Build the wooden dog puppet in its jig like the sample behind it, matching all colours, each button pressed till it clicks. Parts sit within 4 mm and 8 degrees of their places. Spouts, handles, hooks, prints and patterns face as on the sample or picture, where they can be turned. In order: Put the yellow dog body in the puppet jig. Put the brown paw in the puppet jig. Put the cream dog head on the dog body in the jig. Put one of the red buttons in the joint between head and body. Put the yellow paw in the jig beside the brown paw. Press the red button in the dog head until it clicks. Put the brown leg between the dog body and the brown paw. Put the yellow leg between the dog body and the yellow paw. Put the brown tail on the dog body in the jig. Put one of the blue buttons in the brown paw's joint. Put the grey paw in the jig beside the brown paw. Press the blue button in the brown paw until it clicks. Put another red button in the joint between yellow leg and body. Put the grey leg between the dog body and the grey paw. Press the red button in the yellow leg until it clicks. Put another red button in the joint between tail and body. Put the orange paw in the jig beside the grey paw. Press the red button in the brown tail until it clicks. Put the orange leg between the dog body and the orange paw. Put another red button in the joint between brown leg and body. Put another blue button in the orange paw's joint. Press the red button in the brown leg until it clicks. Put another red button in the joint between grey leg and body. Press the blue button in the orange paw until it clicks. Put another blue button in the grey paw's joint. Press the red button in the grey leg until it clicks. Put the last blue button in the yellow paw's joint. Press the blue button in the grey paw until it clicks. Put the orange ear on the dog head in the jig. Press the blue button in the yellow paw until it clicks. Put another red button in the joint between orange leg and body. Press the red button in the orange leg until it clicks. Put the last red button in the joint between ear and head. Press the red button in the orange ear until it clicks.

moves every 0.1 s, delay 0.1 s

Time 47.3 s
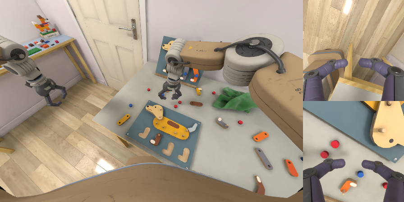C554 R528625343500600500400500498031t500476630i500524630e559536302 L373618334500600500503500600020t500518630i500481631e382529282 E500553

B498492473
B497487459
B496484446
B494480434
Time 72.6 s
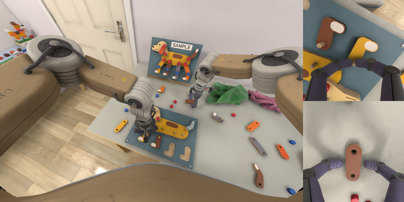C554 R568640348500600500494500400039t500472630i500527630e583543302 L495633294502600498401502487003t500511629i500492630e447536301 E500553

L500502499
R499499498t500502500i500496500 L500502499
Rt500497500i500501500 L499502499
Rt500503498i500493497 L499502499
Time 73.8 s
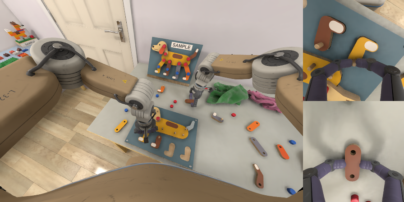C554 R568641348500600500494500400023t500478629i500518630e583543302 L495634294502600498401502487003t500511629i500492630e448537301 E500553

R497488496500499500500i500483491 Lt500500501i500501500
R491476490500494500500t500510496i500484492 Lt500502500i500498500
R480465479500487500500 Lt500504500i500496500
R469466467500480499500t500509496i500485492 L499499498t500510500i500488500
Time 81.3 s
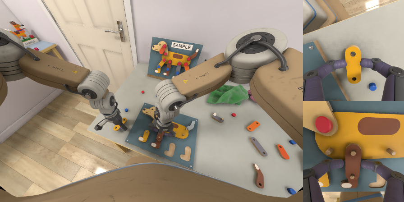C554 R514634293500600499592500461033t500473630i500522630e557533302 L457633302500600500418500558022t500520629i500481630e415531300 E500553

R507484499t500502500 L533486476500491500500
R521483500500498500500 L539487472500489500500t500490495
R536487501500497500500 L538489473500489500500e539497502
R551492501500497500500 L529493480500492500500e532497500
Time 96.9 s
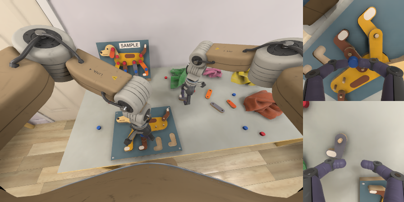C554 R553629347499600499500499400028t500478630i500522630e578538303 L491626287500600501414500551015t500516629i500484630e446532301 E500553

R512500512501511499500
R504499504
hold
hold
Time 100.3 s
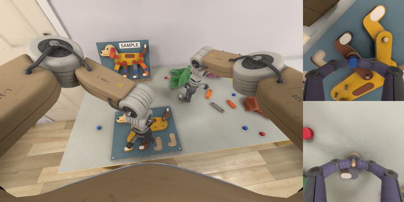C554 R560636353500600500480500402005t500489630i500510630e571546303 L491632286500600500414500551015t500516629i500484629e448536301 E500553

L499499499
Ri500481488
L500499499
hold
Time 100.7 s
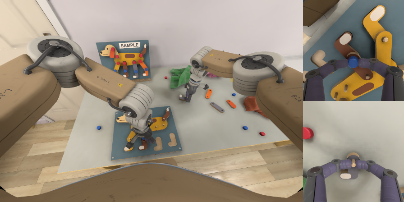C554 R560636353500600500480500402003t500490629i500509629e571546303 L491632286500600500414500551015t500516629i500484629e448536301 E500553

Rt500513492i500481487
hold
Lt500492496i500514493
Lt500498499i500504499
Lt500502500i500499500
Lt500504500i500496500
Lt500506500i500494500
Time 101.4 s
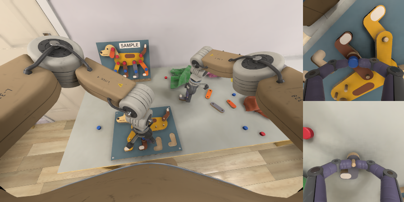C554 R560636353500600500480500402003t500490629i500509630e571546303 L492632286500600500414500551017t500517629i500483630e448536301 E500553

Lt500507500i500493500
L499498499t500504501i500496501
hold
hold
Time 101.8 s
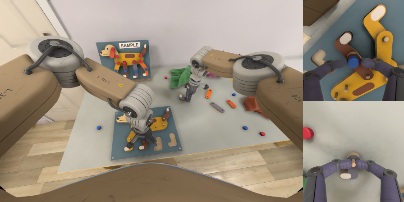C554 R560636353500600500480500402003t500490629i500509630e571546303 L492632286500600500414500551030t500524630i500477630e448536301 E500553

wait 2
L499498499
L499496499
L499491500
L497488501
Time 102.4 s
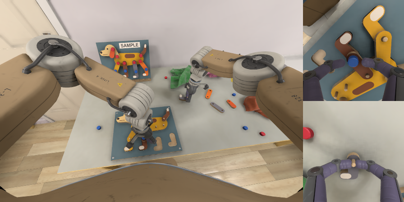C554 R560636353500600500480500402003t500490629i500509630e571546303 L492631286500600500414500551031t500524630i500476631e448536301 E500553

L492490503
L488495504
L488499504
L491503503
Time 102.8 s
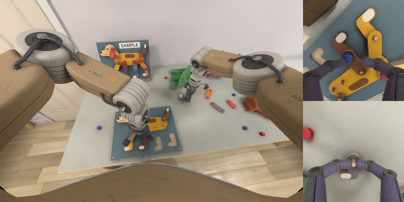C554 R560636353500600500480500402003t500490629i500509630e571546303 L488628288500600500414500551031t500524630i500476631e444533301 E500553

L496507501
L499510500
L498512499
L497513500501500501500i500499504
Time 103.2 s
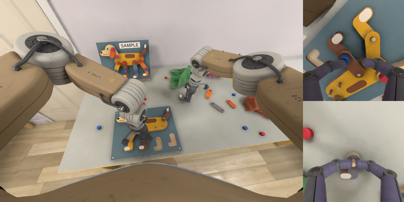C554 R560636353500600500480500402003t500490629i500509630e571546303 L487630289501600500414501551029t500524630i500478627e442535302 E500553

L497511501i500498506
L496510501i500497509
L496510501i500496511
L496510501501500502500i500496512
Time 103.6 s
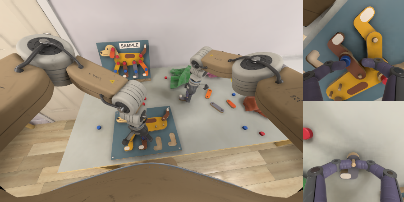C554 R560637353500600500480500402003t500490629i500509630e571546304 L488631289502600500414502552028t500524630i500479623e442536303 E500553

Li500495513
Li500493514
R499497499 L495508502i500492515
R499494499 L493500502i500490515
R497490495500497500500 L493493503i500491514
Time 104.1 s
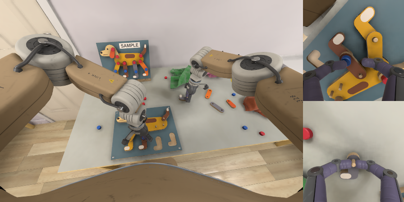C554 R560636353500600500480500402003t500490629i500509630e570546304 L488630289502600499415502552027t500524630i500480625e441536303 E500553

R491484486500490500500 L495490501
R482478475500481500500 L497490501
R473474463500472500500e524474498 L496493502i500497503
R466476453500464500500e516473498 L490496508501499501500i500502497
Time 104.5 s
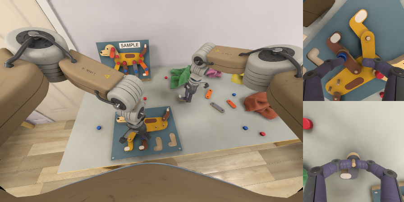C554 R557631348500600500494500400003t500490629i500509630e579540303 L486626289501600500414501552035t500524630i500472639e440532302 E500553

R462482446499459500500e505476498 L477498521i500505493
R461490447499459500500e495485500 L466499533500498500500i500505493
R459495446499457500500e487491501 L458501543500498500500i500503495
R460498447499458500500e480495502 L454502547500498500500
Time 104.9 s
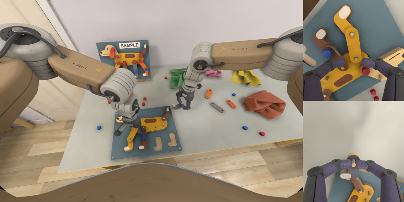C554 R542624329500600501546501411003t500490629i500509630e583531302 L478626298500600500414500550031t500524630i500476633e431531303 E500553

R462500447498459500500e473497502 L453503547500498500500
R461500446499458500500t500512493i500480486e468498502 L452503548501498501500
R461503447499458500500 L453505547501498501500
R463504449499459500500 L453504548501498500500
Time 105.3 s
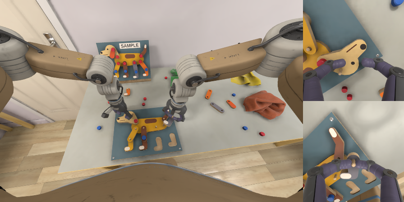C554 R527624308500600501588501452003t500490629i500509630e573529303 L459628317500600500412500548030t500524630i500477631e416531301 E500553

R466505453499463500500 L453504548501498500500
R472504461499470500500 L456504546
R482503473499479500500 L459504543501498501500
R492501486500489500500 L467502536
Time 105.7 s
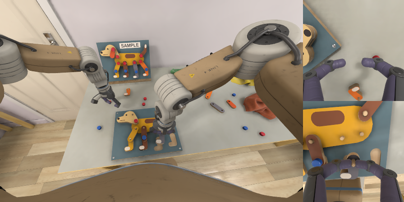C554 R513626289500600501600500503003t500490630i500509630e557530302 L440630337500600499411500545030t500524630i500477631e411533300 E500553

R498500495 L480501523
L490500512
hold
L500498499
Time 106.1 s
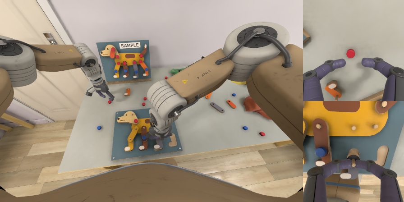C554 R510627285500600501599500513003t500490630i500509630e553530301 L429631348500600500410500544030t500524630i500477631e415536301 E500553

hold
hold
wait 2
R502500500 L502499498
R503500501 L503499497
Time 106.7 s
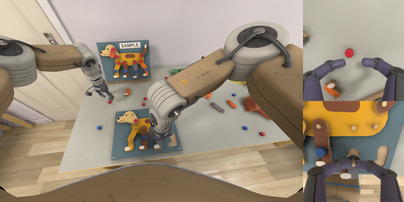C554 R510627285500600500599500513003t500490630i500509630e553530301 L429631349499600500410499544030t500524630i500477631e415536301 E500553

hold
L501498498
hold
hold
R500501498500499500500 L502500497
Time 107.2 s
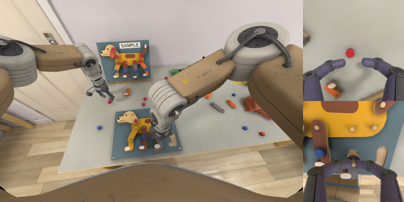C554 R511627286500600500599500513003t500490630i500509630e554530301 L429631348499600500410499544030t500524630i500477631e415536301 E500553

R500504498499499499500 L503502495
R501508498499499498500 L503508494
R501512498 L503513495
R501510498 L503517496
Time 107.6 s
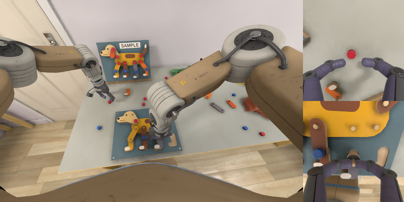C554 R511629286502600499599498514003t500490630i500509630e553532301 L430633347499600500410499544030t500524630i500477631e415537301 E500553

R501506499 L501516497
R501502499 L500511498
L501505499
hold
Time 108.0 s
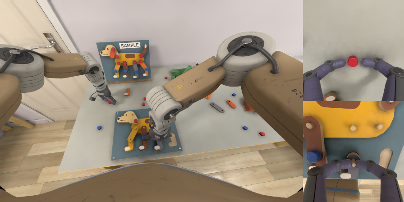C554 R511632285502600499599498514003t500490630i500509630e552534300 L430640347499600500410499544030t500524630i500477631e416541301 E500553

L501499498
Li500499500
hold
R501499499 Lt500495500i500505501
R501500499 Lt500497500i500503500
